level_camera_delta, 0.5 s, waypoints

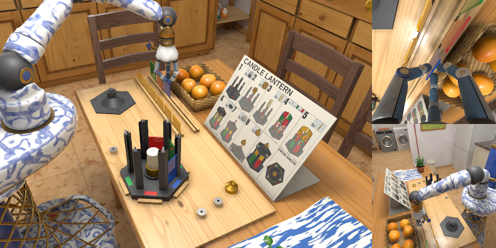R -60 660 1158, 0 100 -1, 89 1 45, 14, tips 0 -15 146, 13 7 146, -13 7 147. Base. Camera 763, 2 61 79, 100 -3 0

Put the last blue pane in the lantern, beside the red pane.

R500507499500500500489t500501500i497498500m509495500 B500500500
